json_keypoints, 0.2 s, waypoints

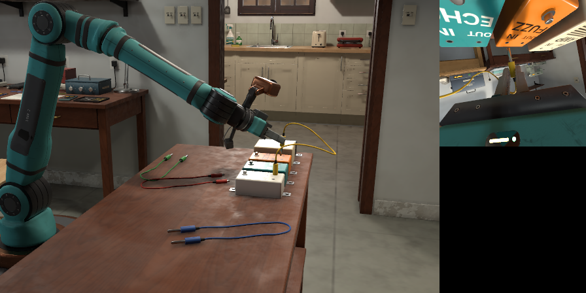R 809 393 114, 48 73 -49, -84 55 0, 13. Camera 1442 -791 452, -56 78 -26, 81 59 0
{"arm": {"points": [751.5, 305.6, 173.0, 822.4, 383.8, 113.7, 795.2, 401.6, 113.6]}}

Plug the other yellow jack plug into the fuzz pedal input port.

{"arm": {"points": [751.6, 306.2, 173.3, 817.2, 387.8, 113.9, 800.5, 398.8, 113.9]}}
